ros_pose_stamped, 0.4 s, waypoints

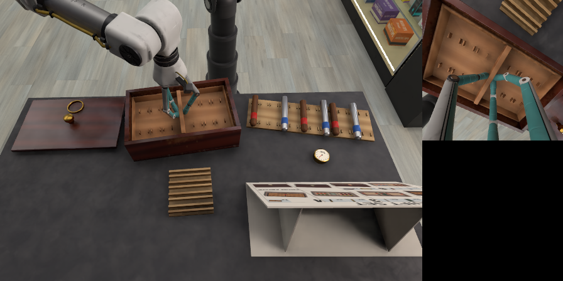R 315 -377 942, -1 2 -100, -42 -91 -2, 5, tips 0 -16 199, 5 4 198, -3 4 199. Base. Camera 775 -543 1541, -45 27 -85, 54 84 -2
pose: {position: {x: 0.3154, y: -0.3774, z: 0.9417}, orientation: {x: -0.977, y: 0.213, z: 0.005, w: 0.009}}
gripper: {position: 0.0049}
thumb: {thumb_x: 0.0000, thumb_y: -0.0156, thumb_z: 0.1990}
index: {index_x: 0.0046, index_y: 0.0039, index_z: 0.1984}
middle: {middle_x: -0.0031, middle_y: 0.0039, middle_z: 0.1988}
base: {forward: 0.0000, left: 0.0000, turn_left: 0.000}

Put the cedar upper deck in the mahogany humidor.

pose: {position: {x: 0.3151, y: -0.3767, z: 0.9406}, orientation: {x: -0.977, y: 0.213, z: 0.005, w: 0.009}}
gripper: {position: 0.0076}
thumb: {thumb_x: 0.0000, thumb_y: -0.0176, thumb_z: 0.1991}
index: {index_x: 0.0057, index_y: 0.0042, index_z: 0.1985}
middle: {middle_x: -0.0043, middle_y: 0.0042, middle_z: 0.1988}
base: {forward: -0.0001, left: 0.0004, turn_left: 0.000}
